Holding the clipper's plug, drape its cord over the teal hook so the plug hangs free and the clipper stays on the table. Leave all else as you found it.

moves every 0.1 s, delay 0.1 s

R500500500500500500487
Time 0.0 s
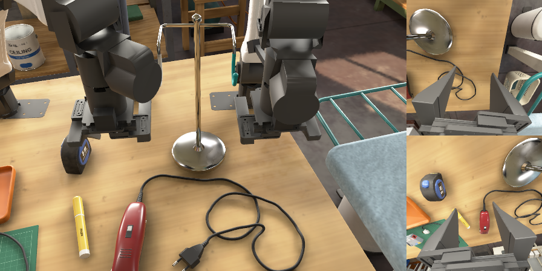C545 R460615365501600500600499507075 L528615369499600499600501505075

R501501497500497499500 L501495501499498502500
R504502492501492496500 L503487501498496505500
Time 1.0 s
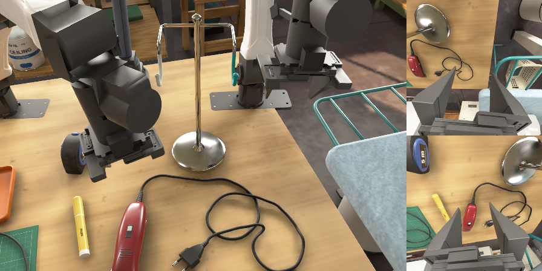C545 R465618353516599503591484539062 L538597372497597476600502498075

R516505473495469484500 L546479518495517480500
R516505472493470484500 L550482519498515479500
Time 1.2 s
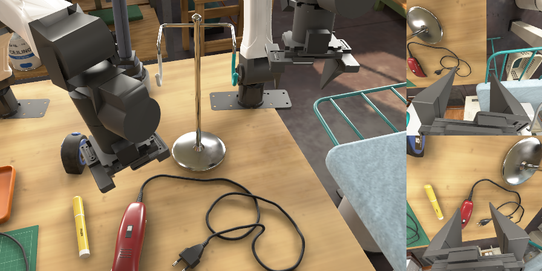C545 R466619349522598504584479551062 L543593374503595470599494491075

R516504472492470484500 L549485518502514481500
R517503472491471484500 L546488516505513483500
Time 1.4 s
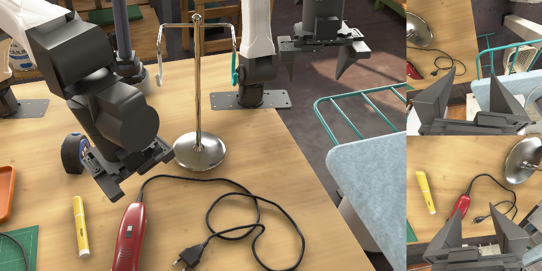C545 R468620345527596505575476561062 L550591377510594468598485487075

R518501471490471484500 L539490514507512487500
R518499470489471484500 L531493512509511490500
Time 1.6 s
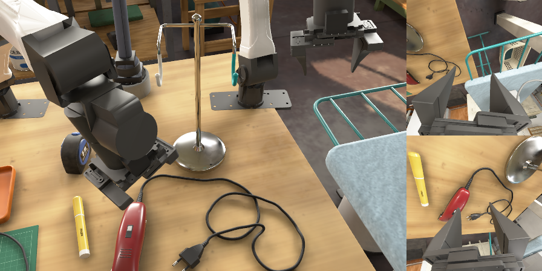C545 R470620341533594505565473571062 L557589379516594469596478483075

R518499470488472484500 L522495510508509494500
R518499471487472484500
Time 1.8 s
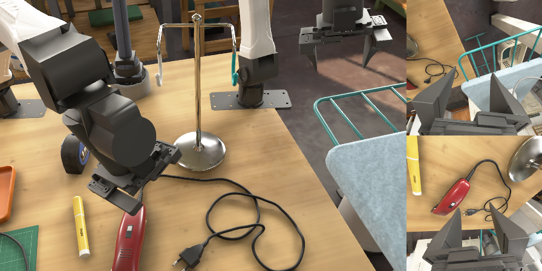C545 R472620337539592504555473579062 L561588380519594471594474478075

R518500472486473485500
R519501472485473485500
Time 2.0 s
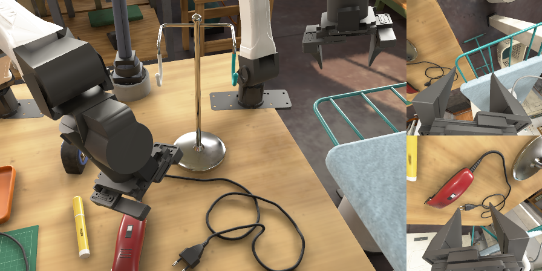C545 R474620333545589504543474586062 L563588381520594473593473475075

R519505472485473485500
R520512472485472486500
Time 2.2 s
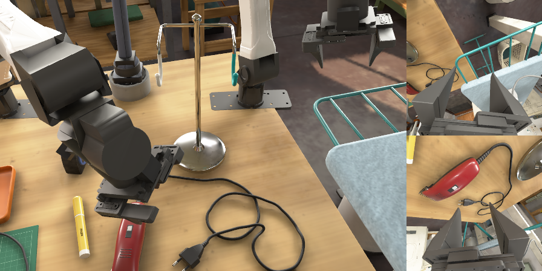C545 R476620329549587504532478592062 L564588381520594473593473473075

R521519474485471487500
R523525475485471488500
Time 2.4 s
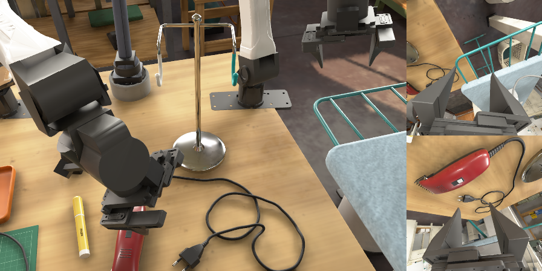C545 R478622325554584505520482596062 L564588381519594473593473473075

R522526479486472488500
R521524483487475489500
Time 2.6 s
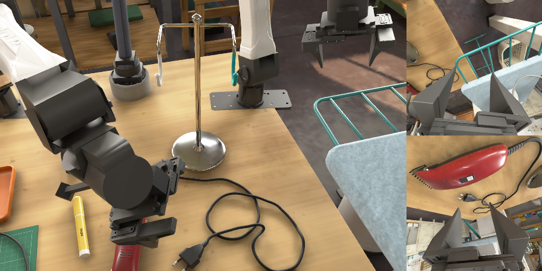C545 R481626322557582507507487599062 L563588381519594474593473473075

R517516488490480491500
R513508491
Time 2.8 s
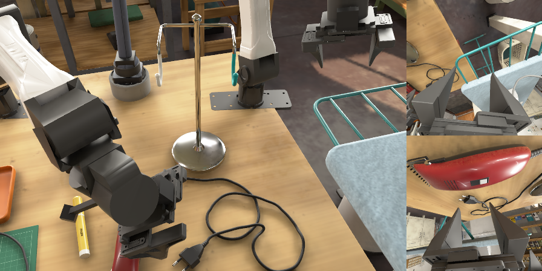C545 R483630320559580509496491600062 L564588381519594474593473473075

hold
hold
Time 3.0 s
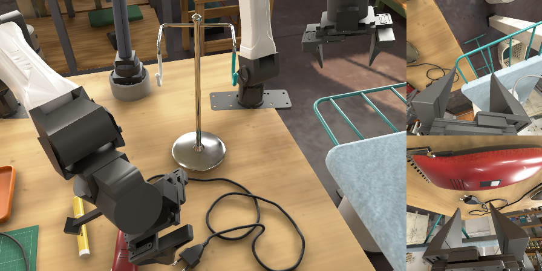C545 R485631319561579510490495599062 L564588381519594474593473473075

R504501498498497497500
R511504497497497496500
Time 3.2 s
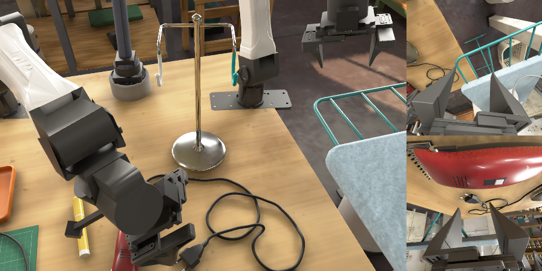C545 R485631319561578510488496599062 L564588381519594474593473473075

R519507495495496495500
R526510492493495493500
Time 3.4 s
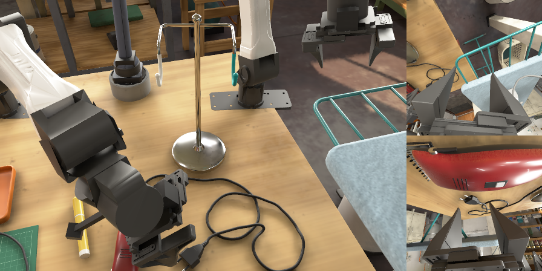C545 R486632319561578511487497599062 L564588381519594474593473473075

R529515490492494493500
R525518493
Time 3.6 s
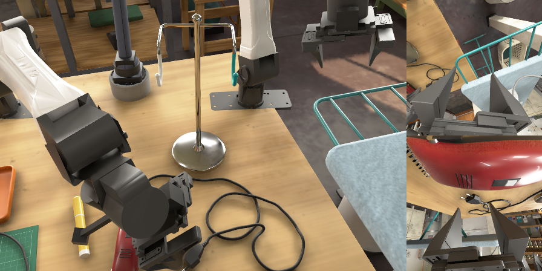C545 R489633318563577510485500599062 L564588381519594474593473473075

R520519494495496496500
R513516496
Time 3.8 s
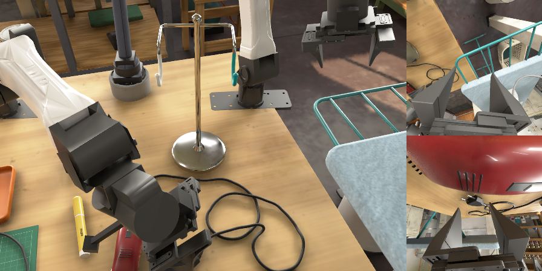C545 R492636317564576509483502599062 L564588381519594474593473473075

R509513497498498498500
R506508497
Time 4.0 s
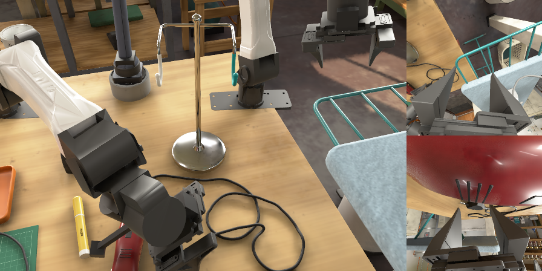C545 R494639317565576509482503598062 L564588381519594474593473473075

hold
R503505498499498499495 L501500502
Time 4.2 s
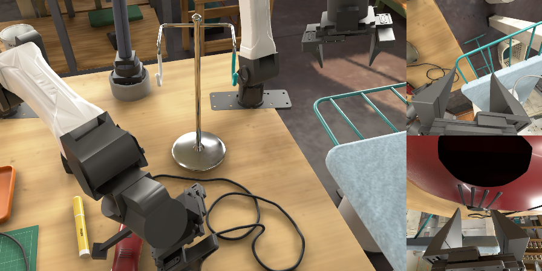C545 R494639317565575509482504598062 L564588381519594474593473473075

hold
R502504498498499500495
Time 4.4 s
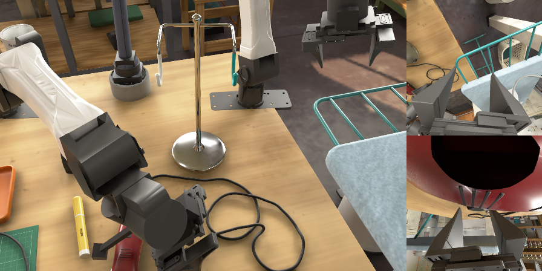C545 R494639317565575509482503598057 L564588381520594474593473473075

hold
R502504498498499500495
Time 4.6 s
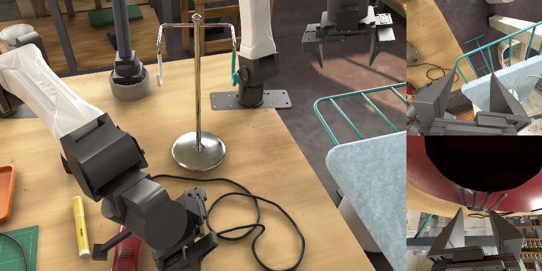C545 R495639317565575510482503598052 L564588381520594474592473473075

hold
R502504497498499500495
